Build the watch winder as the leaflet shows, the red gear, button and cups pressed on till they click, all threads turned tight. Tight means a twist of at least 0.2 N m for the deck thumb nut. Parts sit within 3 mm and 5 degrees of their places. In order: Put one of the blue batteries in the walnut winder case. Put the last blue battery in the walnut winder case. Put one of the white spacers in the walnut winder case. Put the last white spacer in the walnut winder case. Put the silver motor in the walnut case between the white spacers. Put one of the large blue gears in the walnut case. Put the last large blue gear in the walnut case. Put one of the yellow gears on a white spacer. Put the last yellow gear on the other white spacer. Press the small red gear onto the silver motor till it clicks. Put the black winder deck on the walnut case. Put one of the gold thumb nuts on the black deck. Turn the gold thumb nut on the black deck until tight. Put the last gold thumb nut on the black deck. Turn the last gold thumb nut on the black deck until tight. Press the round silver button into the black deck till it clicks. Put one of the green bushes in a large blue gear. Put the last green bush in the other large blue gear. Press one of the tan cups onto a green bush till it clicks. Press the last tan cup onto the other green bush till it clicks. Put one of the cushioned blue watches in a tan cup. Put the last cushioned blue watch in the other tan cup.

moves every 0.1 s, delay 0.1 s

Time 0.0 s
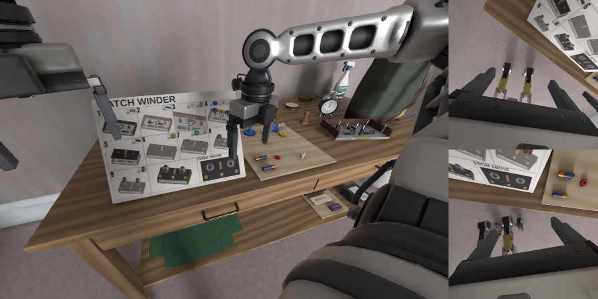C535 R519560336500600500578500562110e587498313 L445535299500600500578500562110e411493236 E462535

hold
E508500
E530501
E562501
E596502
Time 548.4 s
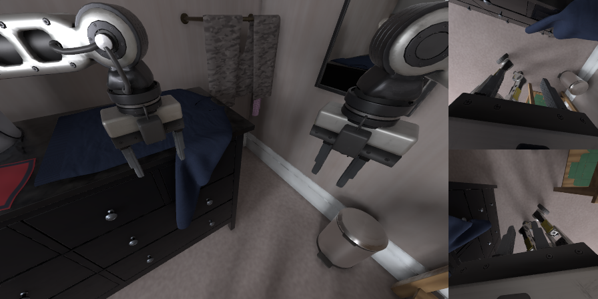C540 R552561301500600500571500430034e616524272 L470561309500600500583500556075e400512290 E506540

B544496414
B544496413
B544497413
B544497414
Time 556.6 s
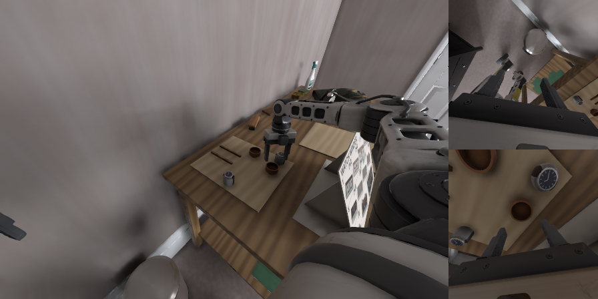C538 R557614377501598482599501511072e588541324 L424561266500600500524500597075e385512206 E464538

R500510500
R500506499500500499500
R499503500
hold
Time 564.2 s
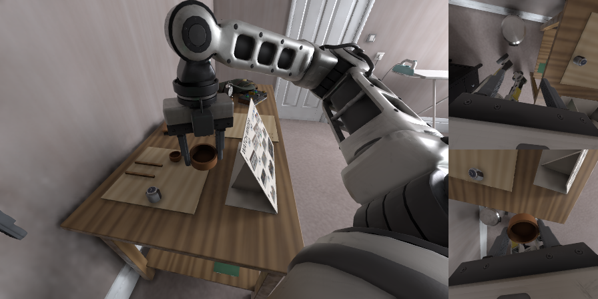C538 R491558314500600500596500528057e558521336 L425561266500600500524500597075e385512206 E464538

B500500418
L500500501 B500500417
B500500416
B500500414
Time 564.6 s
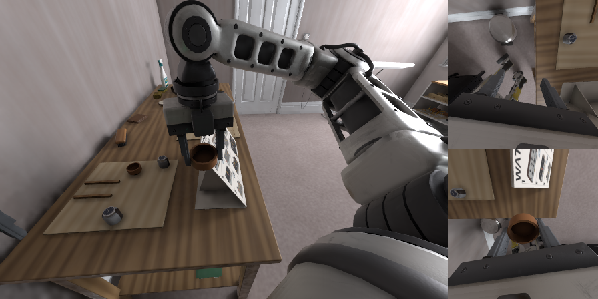C538 R491558314500600500596500528057e558521336 L425561266500600500524500597075e385512206 E464538

B500500413
R501499500 B500500413
B500500413
B500500413
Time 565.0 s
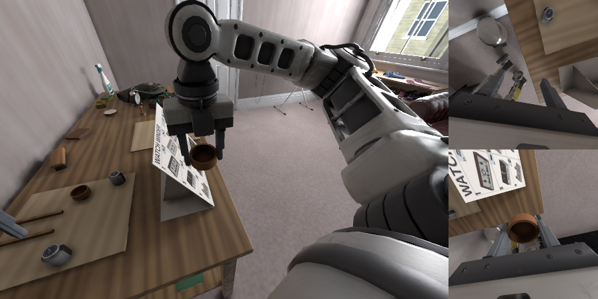C538 R491558314500600500596500528057e558521336 L425561266500600500524500597075e385512206 E464538

B500500414
B500500415
B500500417
B500500419
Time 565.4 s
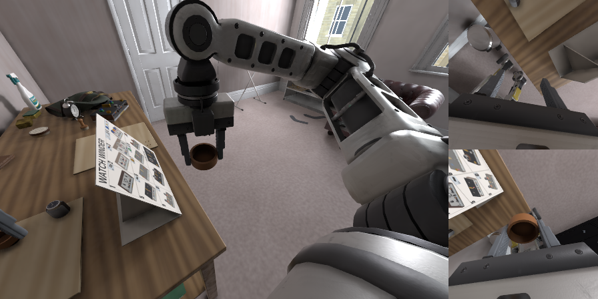C538 R491558314500600500596500528057e558521335 L425561266500600500524500597075e385512206 E464538

B500500420
B500500422
B500500425
L500500499 B500500429
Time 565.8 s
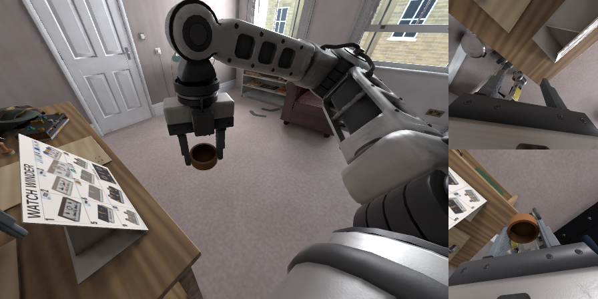C538 R491558314500600500596500528057e558521336 L425561266500600500524500597075e385512206 E464538

B500500432
R499500499 B500500435
B500500438
B500500442
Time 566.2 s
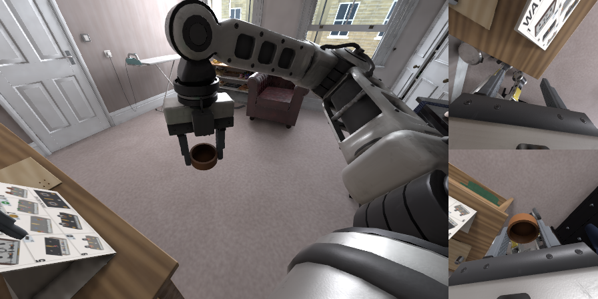C538 R491558314500600500596500528057e558521336 L425561266500600500524500597075e385512206 E464538

B500500447
B500500452
R500500500 B500500456
B500500461
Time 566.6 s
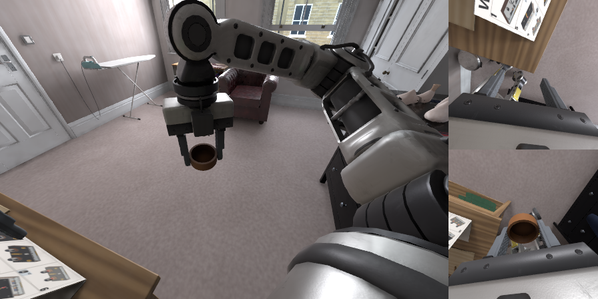C538 R491558314500600500596500528057e558521336 L425561266500600500524500597075e385512206 E464538

B500500466
B500500471
B500500476
R499500500 B500500481
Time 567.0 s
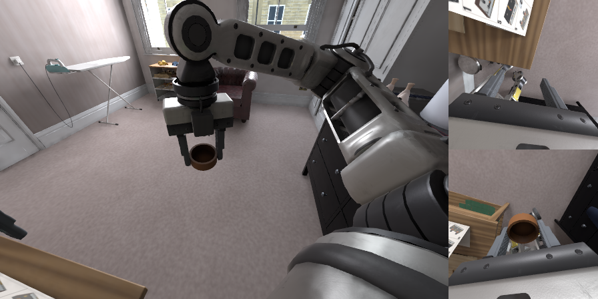C538 R491558314500600500596500528057e558521336 L425561266500600500524500597075e385512206 E464538

L499500499 B500500487
B500500492
hold
hold
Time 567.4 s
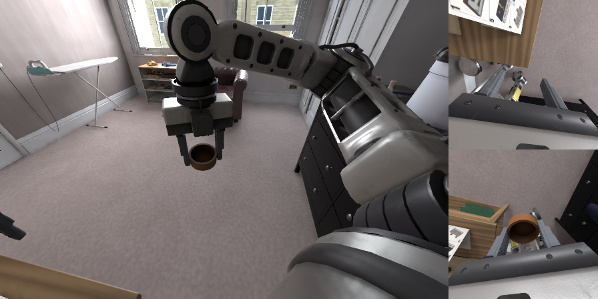C538 R491558314500600500596500528057e558521336 L424561266500600500524500597075e385512206 E464538

hold
E503500
E520500
E548500
E582500
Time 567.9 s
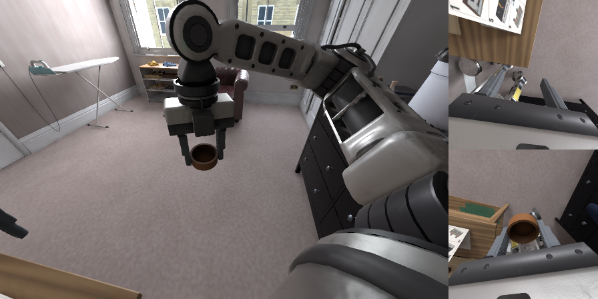C538 R493558314500600500597500526057e560521335 L425561267500600500526500597075e385512208 E465538

E613500
E635500
E646500
E644500
